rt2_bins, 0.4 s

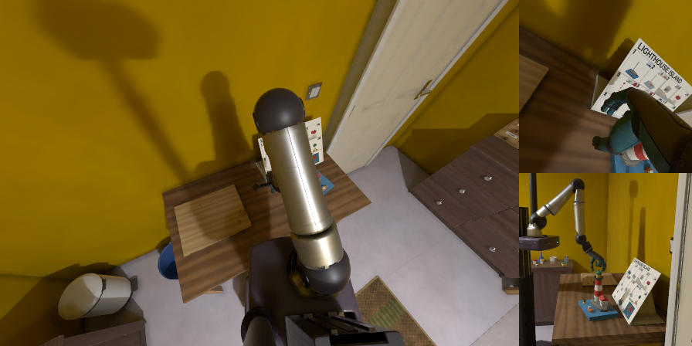R 460 69 975, 0 -2 -100, 99 13 0, 47, tips 15 16 125, 23 78 126, 6 78 125, -10 40 66, -22 39 60. Base. Camera 14 151 1752, 56 -3 -83, -5 -100 0

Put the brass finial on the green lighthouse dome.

0 103 188 87 130 128 133 130 128 128 128 128 128 128 128 128 128 128 128 128 128 128 128 128 128 128
